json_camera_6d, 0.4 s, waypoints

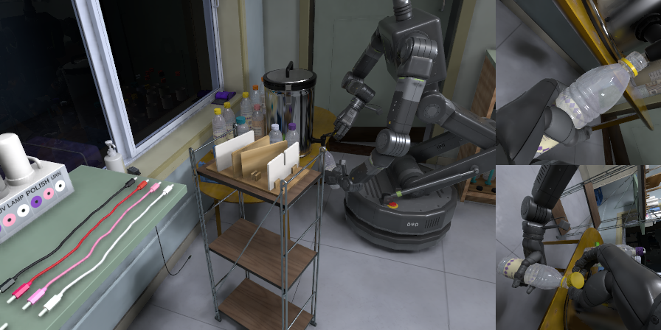R 423 -139 1645, -40 66 63, -42 48 -77, 23, tips 15 28 124, 23 66 125, 6 67 125, -10 43 56, -22 42 51. L 415 8 1760, 27 -44 86, 90 -20 -39, 28, tips 17 -18 124, 24 -72 128, 4 -52 117, -13 -56 119, -28 -88 110. Base. Camera 1278, -6 -86 -51
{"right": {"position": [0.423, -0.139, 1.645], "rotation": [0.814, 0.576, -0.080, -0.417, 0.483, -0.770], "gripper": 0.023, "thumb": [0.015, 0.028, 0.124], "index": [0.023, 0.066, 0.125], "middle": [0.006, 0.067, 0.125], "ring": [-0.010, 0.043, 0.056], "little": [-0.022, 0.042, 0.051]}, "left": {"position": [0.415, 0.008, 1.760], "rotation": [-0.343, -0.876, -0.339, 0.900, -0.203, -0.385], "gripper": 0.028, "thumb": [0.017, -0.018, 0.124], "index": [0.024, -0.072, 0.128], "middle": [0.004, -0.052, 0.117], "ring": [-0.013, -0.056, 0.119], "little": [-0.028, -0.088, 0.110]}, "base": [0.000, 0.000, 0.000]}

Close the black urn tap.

{"right": {"position": [0.423, -0.139, 1.645], "rotation": [0.814, 0.576, -0.080, -0.417, 0.483, -0.770], "gripper": 0.009, "thumb": [0.017, 0.046, 0.118], "index": [0.022, 0.056, 0.122], "middle": [0.006, 0.058, 0.122], "ring": [-0.010, 0.043, 0.056], "little": [-0.021, 0.041, 0.051]}, "left": {"position": [0.415, 0.007, 1.760], "rotation": [-0.343, -0.876, -0.338, 0.900, -0.204, -0.385], "gripper": 0.014, "thumb": [0.017, -0.026, 0.124], "index": [0.024, -0.070, 0.128], "middle": [0.005, -0.049, 0.115], "ring": [-0.013, -0.056, 0.119], "little": [-0.027, -0.089, 0.110]}, "base": [0.000, 0.000, 0.000]}
